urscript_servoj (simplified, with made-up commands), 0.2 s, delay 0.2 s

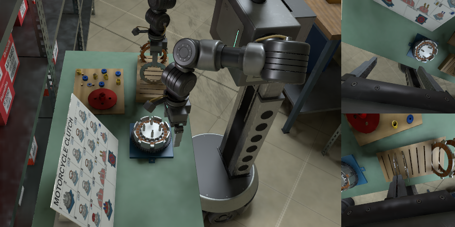R joints 121 7 -120 125 -50 11 35, 398 -74 166, 0 3 -100, -19 -98 -3, 1. L joints -30 137 33 116 -64 31 149, 448 390 292, 0 0 -100, 0 -100 0, 110. Torso joints 778. Camera 695 1061 1151, -22 -63 -74, -97 23 9
right: servoj([2.1091, 0.1240, -2.1000, 2.1816, -0.8785, 0.1895, 0.6087])
right: rq_move(253)
left: servoj([-0.5308, 2.3864, 0.5738, 2.0259, -1.1239, 0.5449, 2.5993])
left: rq_move(0)
set_torso([0.778])

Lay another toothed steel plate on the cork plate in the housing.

right: servoj([2.2723, 0.2298, -2.0184, 2.1018, -0.8608, 0.4801, 0.5207])
right: rq_move(254)
left: servoj([-0.5350, 2.3879, 0.5741, 2.0236, -1.1222, 0.5435, 2.5994])
